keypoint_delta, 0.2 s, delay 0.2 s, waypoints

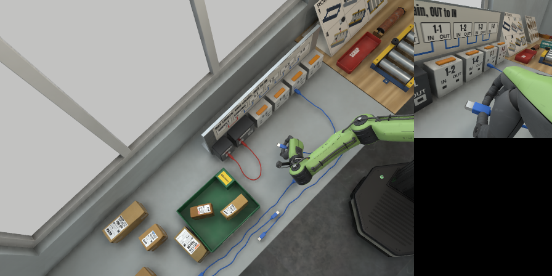R 104 1524 487, -39 87 30, 41 -12 90, 3, tips 18 33 106, 18 59 108, 7 43 67, -10 41 59. Base. Camera 1621, -14 93 33, 99 15 0

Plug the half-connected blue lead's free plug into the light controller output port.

R499497500502499505499500497t500503499i500496498m500501497r500502498 B500500500
